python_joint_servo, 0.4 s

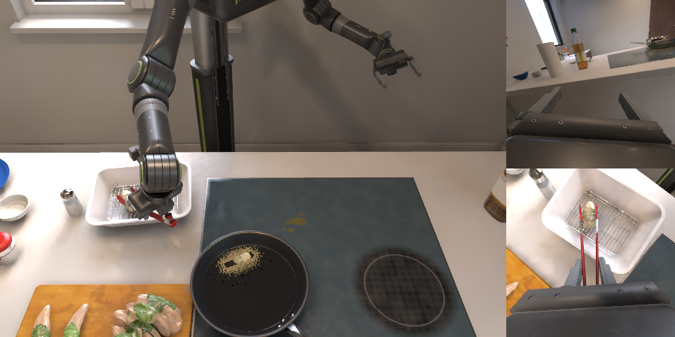R joints 36 52 38 30 -110 -32, 433 -653 105, -41 0 -91, 0 100 0, 29. L joints -2 28 83 -58 40 -116, 543 304 77, 81 -59 -7, -58 -76 -30, 110. Torso joints 875. Camera 1017 -910 844, -49 50 -71, 71 70 0
right.servo_j([0.635, 0.915, 0.669, 0.525, -1.924, -0.559])
right.gripper.move(0.029)
left.servo_j([-0.032, 0.487, 1.447, -1.017, 0.693, -2.016])
left.gripper.move(0.110)
torso.move(0.875)

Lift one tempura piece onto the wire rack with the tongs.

right.servo_j([0.616, 0.918, 0.695, 0.542, -1.924, -0.546])
right.gripper.move(0.044)
